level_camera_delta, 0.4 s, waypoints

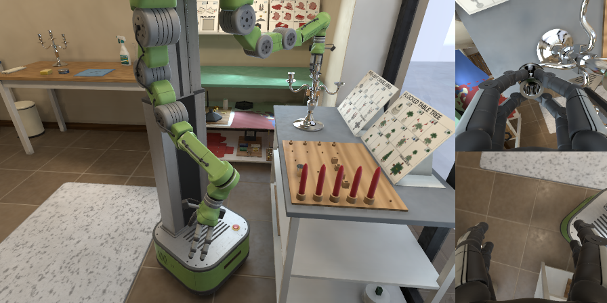R -110 703 652, -38 92 -13, -14 8 99, 126, tips 18 -74 147, 18 74 147, -18 74 147, -18 -74 147. L 498 368 1591, -1 100 -4, -42 -4 -91, 8, tips 20 12 146, 18 -12 146, -18 -6 145, -18 7 144. Base. Camera 1379, 0 49 87, 100 1 0

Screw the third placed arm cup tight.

R500500500500500500500t500500500i500500500m500500500r500500500 L500500499498603496492t499488494i500520491m500512495r500487494 B500500500
